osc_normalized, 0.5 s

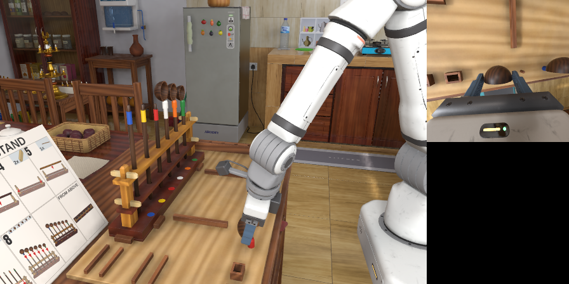R 444 92 66, 20 -25 -95, -8 -97 24, 63. Base. Camera 393 785 542, 17 -92 -36, -98 -18 -1

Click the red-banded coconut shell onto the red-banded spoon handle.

[0.005, -0.003, 0.093, 0.000, 0.000, 0.000, 0.11, 0.000, 0.000, 0.000]
